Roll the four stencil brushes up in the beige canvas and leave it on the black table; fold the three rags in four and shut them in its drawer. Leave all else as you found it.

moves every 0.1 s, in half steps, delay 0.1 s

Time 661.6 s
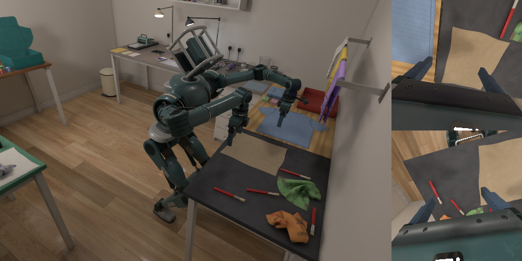C534 R557652465499600500550500587110e496607424 L634659522500600500450500413110e610614592

B510500500
B509500500
B509500500
B509500500
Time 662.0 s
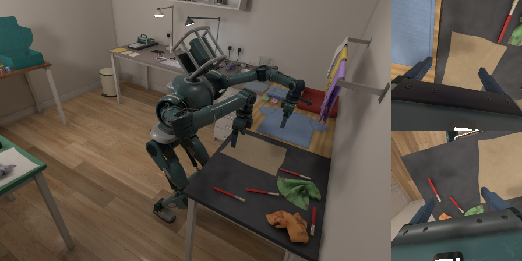C534 R561652462499600500550500587110e499607421 L638658519500600500450500413110e614614590

B508500500
B507500500
B506500500
B506500500
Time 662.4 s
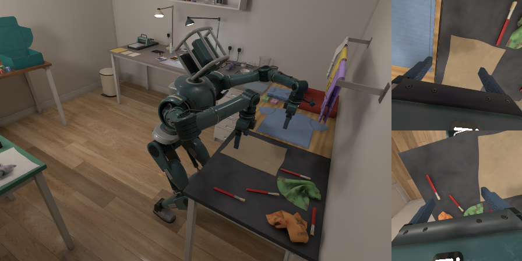C534 R564652461499600500550500587110e502607420 L641659518500600500450500413110e617614588

B505500500
B504500500
B503500500
hold
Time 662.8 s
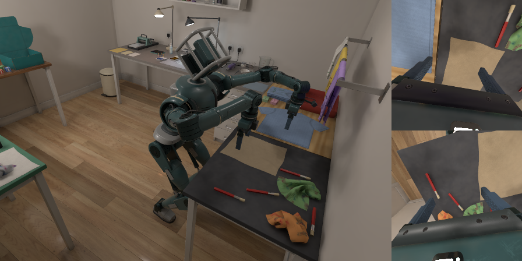C534 R566652460499600500550500587110e504607419 L642659517500600500450500413110e618614588

hold
hold
B501500500
hold
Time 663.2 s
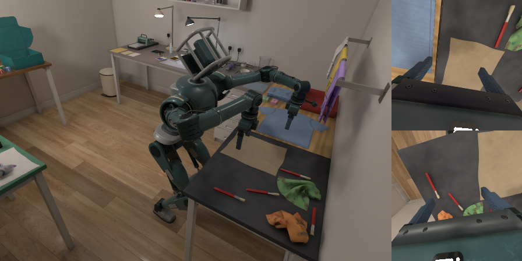C534 R566652460499600500550500587110e504607419 L642658517500600500450500413110e618614587

B502500500
B503500500
B503500500
B503500500
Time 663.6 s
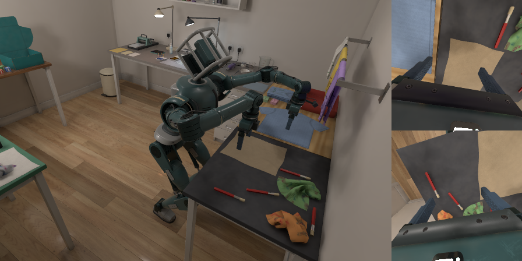C534 R567652459499600500550500587110e505607418 L643659516500600500450500413110e619614587

B504500500
B505500500
B505500500
B505500500
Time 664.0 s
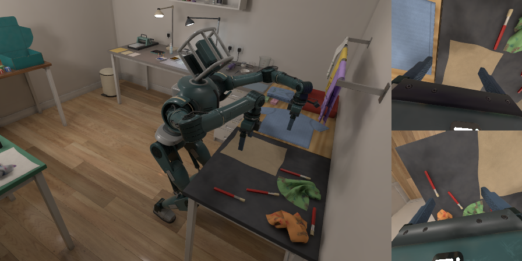C534 R569652458499600500550500587110e506607417 L645659515500600500450500413110e621614586

B505500500
B505500500
B505500500
B505500500
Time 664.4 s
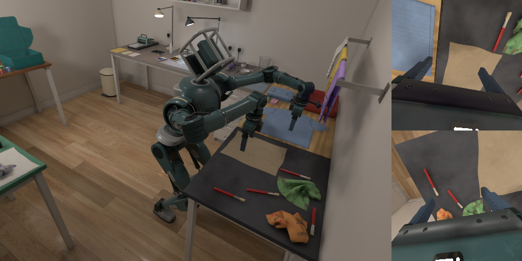C534 R570652458499600500550500587110e508607416 L646659515500600500450500413110e623614585

B495500500
B489500500
B491500500
hold
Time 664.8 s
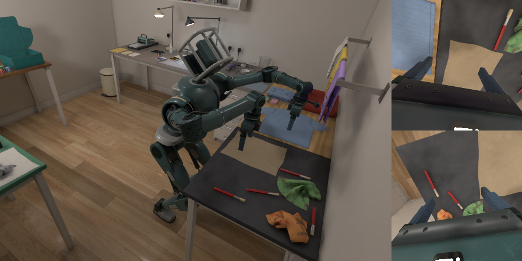C534 R567651459500600500550500587110e505607418 L643658516500600500450500413110e620614587

hold
hold
hold
hold
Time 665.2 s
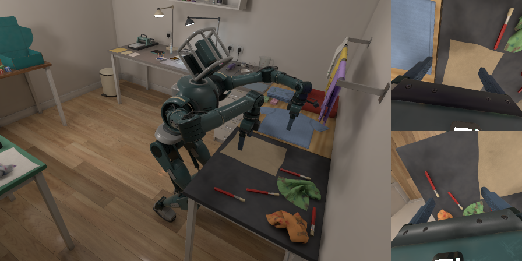C534 R567652459499600500550500587110e505607418 L644659516500600500450500413110e620614587

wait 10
B498500500
B495500500
B494500500
hold
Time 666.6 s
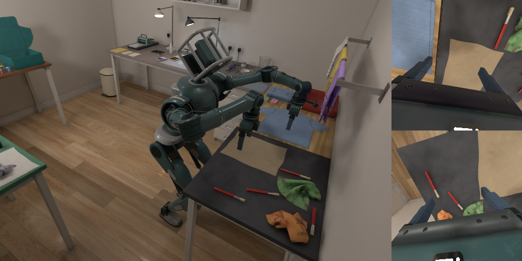C534 R566652460499600500550500587110e504607419 L642658517500600500450500413110e618614587

R497504493500500500460 L497502490500500500460 B502500500
R490516476500500500460 L492508470500498500460
R483530456500498500460 L485516445500498500460
R475542442500498500460 L477524426500498500460
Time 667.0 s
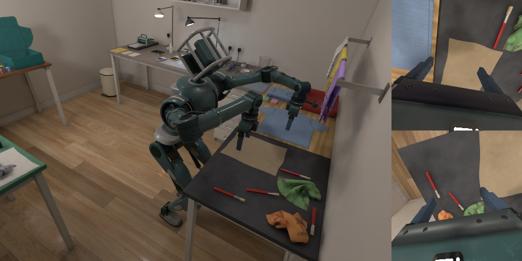C534 R564655455499600500550500587092e500610416 L641660510500600500451500413091e619615582

R471552437500498500460 L472534416500496500460
R472560436500496500460 L473544414500496500460e489512423
R473564439 L475548418500496500464
R475568445498496499500 L477554422500496500500
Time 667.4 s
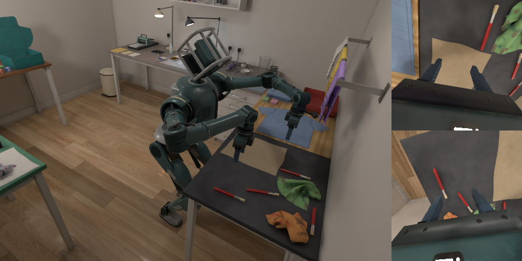C534 R558667441500600501548500588056e489619412 L635669492500600500453500411055e617618565

R479574450 L481564427498496499500
R483576456500498500500e464528496 L485570432498496499500
R484576461500498500500 L486572441500496500500
R488572469498498499500 L489570453500496500500
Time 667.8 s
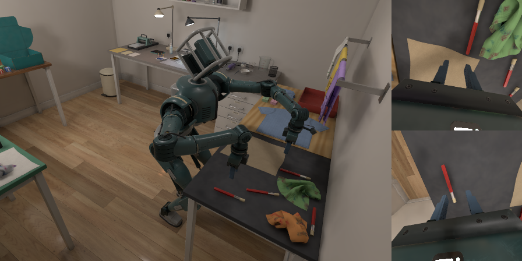C534 R554682432500600500546500589043e481627411 L632682479500600500456500410037e612627549

R491566479500498500500 L493564465
R493550485500498500500 L495550477498498499500
R497532490 L498534486
R498514496 L499516494
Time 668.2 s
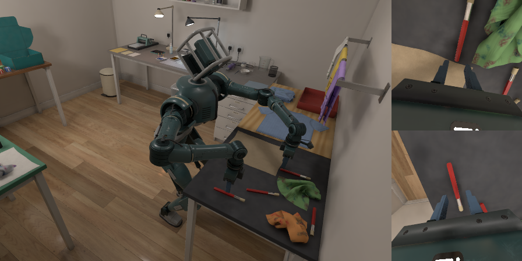C534 R552695428500600500545500590043e479631411 L630695472500600500458500409037e609634543

hold
hold
hold
R502502501
R500506500
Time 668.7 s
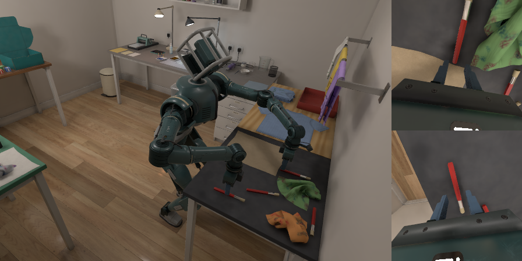C534 R552696428500600500545500590043e479631411 L630696472500600500458500409037e609634543

R500510500
R500510500
R500510500
R500512500
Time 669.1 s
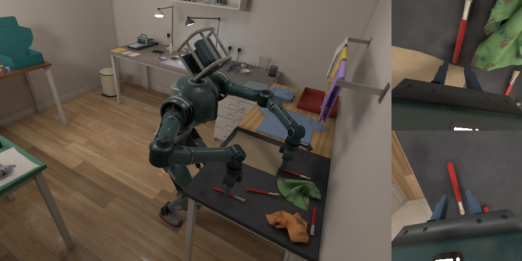C534 R552698428500600500545500590043e479632411 L630696472500600500458500409037e609634543

R500512500
R500510500
R500510500
R500512500
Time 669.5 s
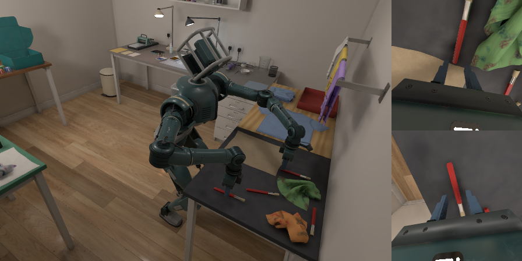C534 R552701428500600500545500590043e480632411 L630696472500600500458500409037e609634543

R500512500
R500510500
R500508500
R500506500
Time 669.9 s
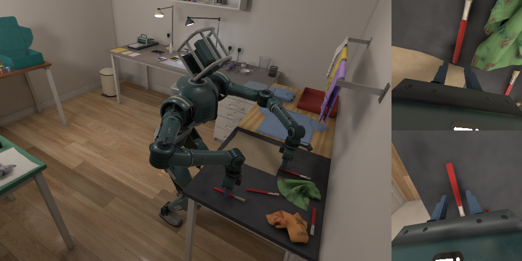C534 R552703428500600500545500590043e480633411 L630696472500600500458500409037e609634543

R500504500
R500504500
R500504500
R500504500
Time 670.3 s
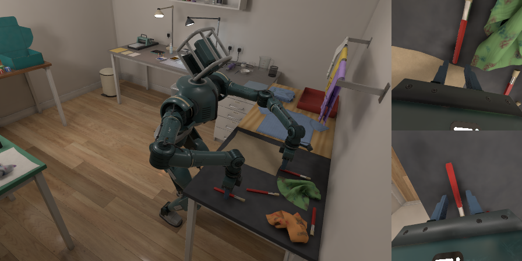C534 R552704428500600500545500590043e480633411 L630696472500600500458500409037e609634543

hold
R500504500
hold
R500504500
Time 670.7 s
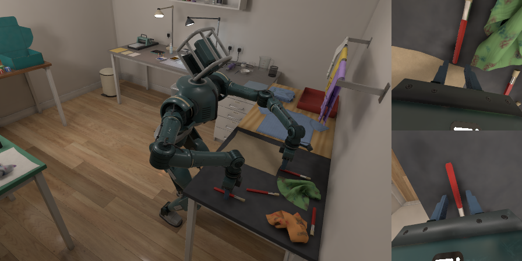C534 R552704428500600500545500590043e480633411 L630696472500600500458500409037e609634543

R500504500
hold
R500504500
hold
R500500500
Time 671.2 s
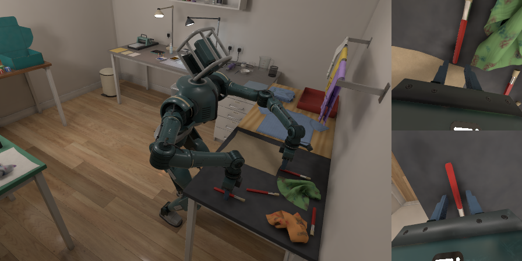C534 R552705428500600500545500590043e480634411 L630696472500600500458500409037e609634543

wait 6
L500504500
L499508502
L500510503
L500510503500498500500
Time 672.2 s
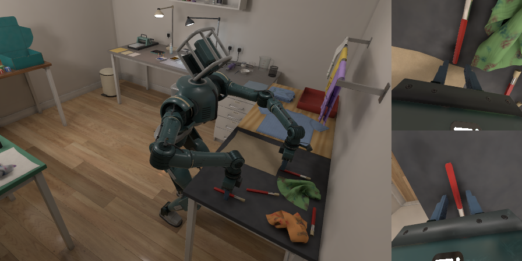C534 R552705428500600500545500590043e480634411 L630697472500600500458500409037e609635544

L499512502
L499512502
L500510503
L499508502
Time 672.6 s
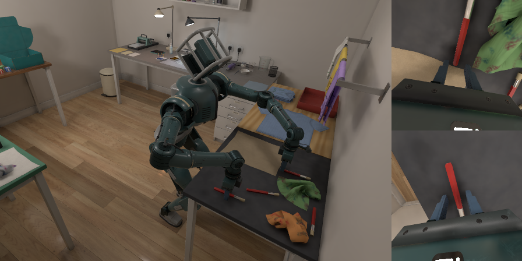C534 R552705428500600500545500590043e480634411 L630700472500600500459500409037e609636544

L499508502
L500510500
L500510500
L500508500
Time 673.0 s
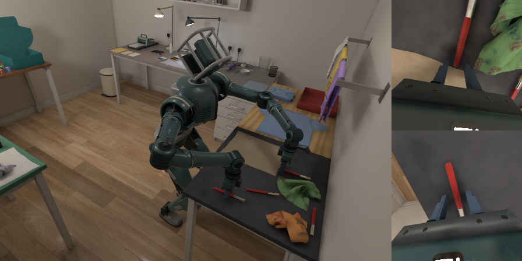C534 R552705428500600500545500590043e480634411 L630702472500600500459500409037e610637544

L500506500
L500506500
hold
L500504500
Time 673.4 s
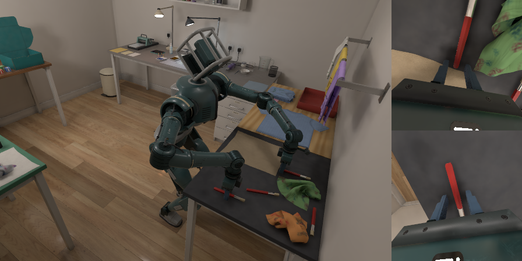C534 R552705428500600500545500590043e480634411 L630703472500600500459500409037e610638544

hold
L500504500
hold
L500504500
